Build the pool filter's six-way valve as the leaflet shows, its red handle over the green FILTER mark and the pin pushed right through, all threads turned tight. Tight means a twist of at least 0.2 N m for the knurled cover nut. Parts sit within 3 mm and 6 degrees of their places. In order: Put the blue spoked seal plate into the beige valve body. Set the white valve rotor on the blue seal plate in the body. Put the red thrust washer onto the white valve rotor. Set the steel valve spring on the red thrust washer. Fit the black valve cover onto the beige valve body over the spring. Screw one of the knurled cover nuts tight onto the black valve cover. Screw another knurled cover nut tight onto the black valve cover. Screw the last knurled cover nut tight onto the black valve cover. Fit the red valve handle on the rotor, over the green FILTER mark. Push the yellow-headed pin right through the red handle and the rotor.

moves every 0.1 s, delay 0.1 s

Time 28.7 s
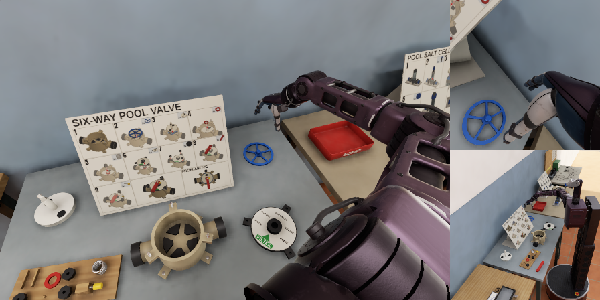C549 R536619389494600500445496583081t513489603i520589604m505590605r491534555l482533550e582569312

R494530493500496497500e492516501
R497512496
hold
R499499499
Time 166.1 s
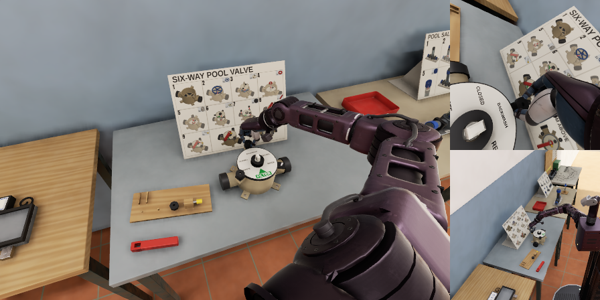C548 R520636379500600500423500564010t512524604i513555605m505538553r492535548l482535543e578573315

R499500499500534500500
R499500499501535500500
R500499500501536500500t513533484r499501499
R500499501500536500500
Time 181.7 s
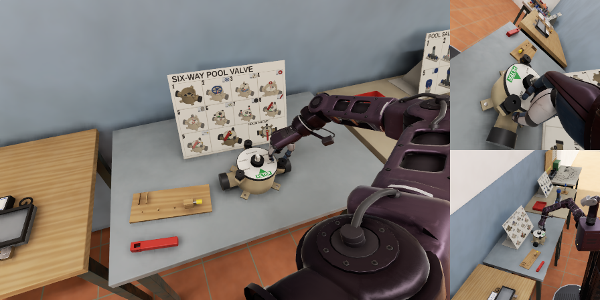C549 R542635360500600500401500487018t512517605i513558605m506536562r492533556l482533550e584559312

R500499478
R501499478t509506500
R514499488t512511500
R527499502t509513499
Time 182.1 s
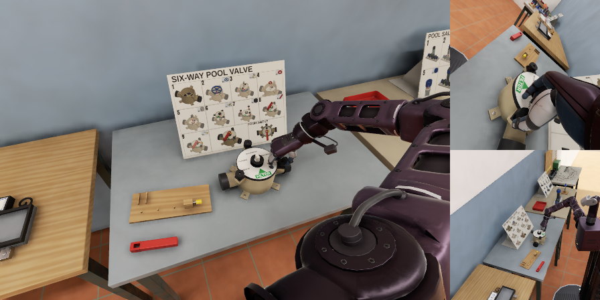C549 R542635353500600500401500487023t511512605i513560605m506536562r492533556l482533550e587556308

R521500513t502504499
R505501518t498500500
R499500522t497498501
R498501522i499492500
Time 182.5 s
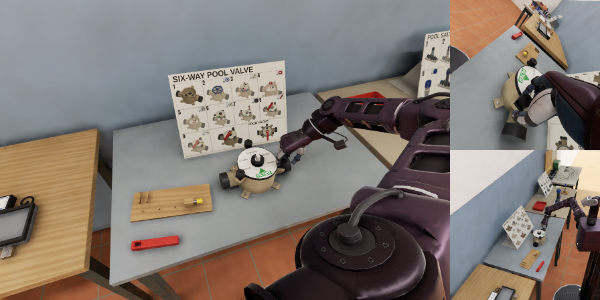C548 R549635359500600500401500487020t514520604i514569606m506536562r492533556l482533550e587557310

R485501509t499499500i499489499
R470500494i500492499
R477498485i500499500
R494498481
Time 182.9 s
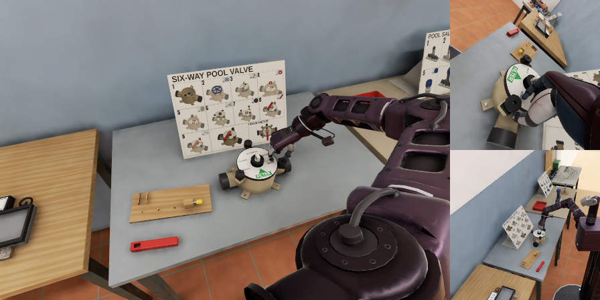C549 R542635360500600500401500487018t512517605i513559605m506536562r492533556l482533550e584559312

R500499478i500502500
R501499478t509506500i500501500
R514499488t511511500
R527499502t508513499
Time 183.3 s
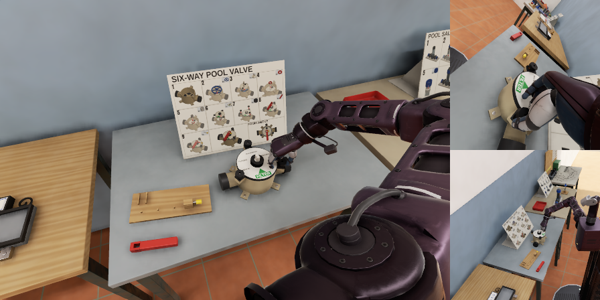C549 R542635354500600500401500487026t508510605i513560605m506536562r492533556l482533550e587556308

R520500513t502504500
R505501518t499499500
R499501522t497497501
R499501521i499492499
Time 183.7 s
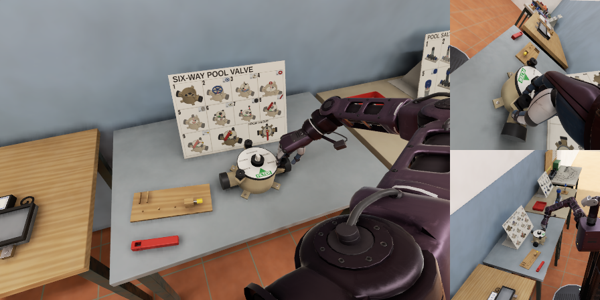C548 R549635359500600500401500487020t515519604i514569606m506536562r492533556l482533550e587557310

R485501510i499489499
R470500495i500490499
R477498484i500499500
R494498480
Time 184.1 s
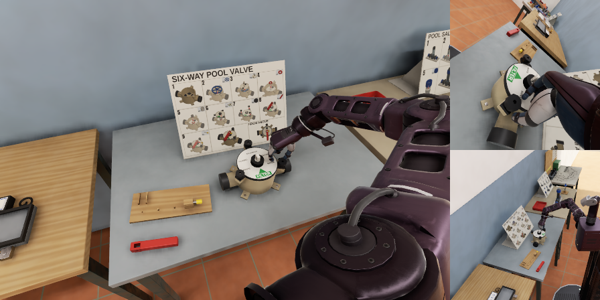C549 R542635360500600500401500487018t512517605i513558605m506536562r492533556l482533550e584559312

R500499478t503503499i500503500
R498499478t509506499
R496499484t511511499
Rt509514499
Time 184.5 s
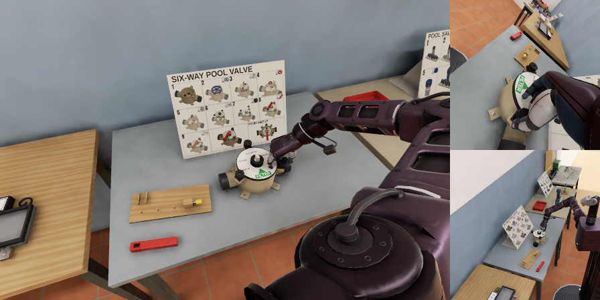C549 R541635354500600500401500487027t508508605i513560605m506536562r492533556l482533550e587556308

R498500499t503508499
Rt499501500
Rt497497501
hold
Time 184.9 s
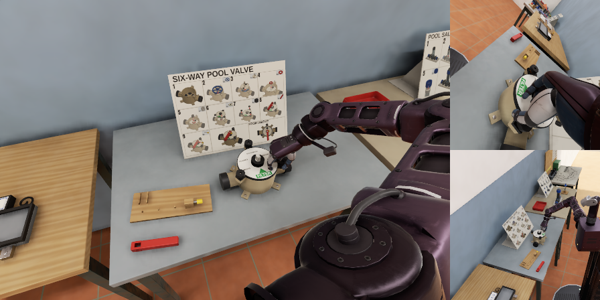C549 R541635352500600500401500487015t515521604i513561605m506536562r492533556l482533550e588555308

hold
R500499499
R500500499
hold
hold
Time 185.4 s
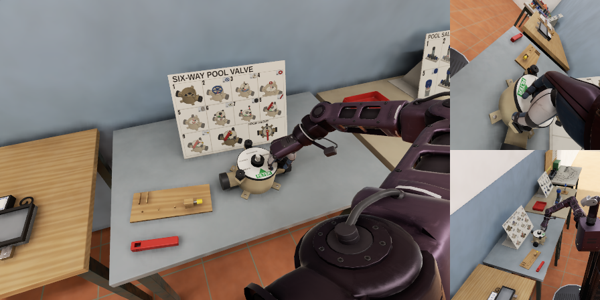C548 R542635352500600500401500487018t513518605i513561605m506536562r492533556l482533550e588555308

hold
R517499504
R532499509
R522500513
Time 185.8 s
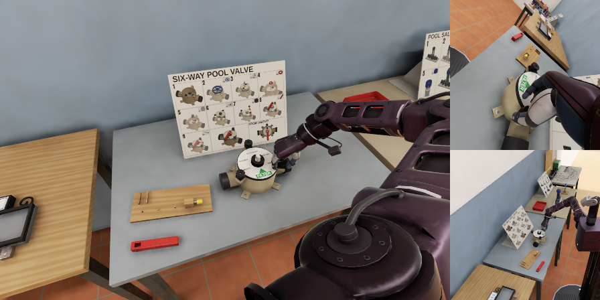C548 R547635354500600500401500487018t513518605i513561605m506536562r492533556l482533550e588555308

R503500516
R498500521i499496500
R498500523i498493500
R485501512i499488499
